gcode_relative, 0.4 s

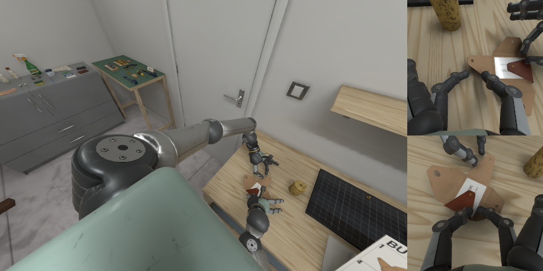R 478 52 24, 68 18 -71, 41 -90 16, 6, tips 0 -13 144, 23 103 129, 0 11 147, -23 103 129. L 607 101 33, -8 -69 -72, -99 11 1, 21, tips 0 20 145, 23 -102 129, 0 -19 146, -23 -101 131. Base. Head 48 47. Camera 108 58 754, 45 51 -73, 74 -67 0

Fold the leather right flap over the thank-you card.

T1 G91 G1 X-0.4 Y0.4 Z0.2 A0.0 B0.0 C0.0 S12.1
T2 G91 G1 X-15.4 Y-21.2 Z9.0 A0.2 B0.3 C0.1 S27.0
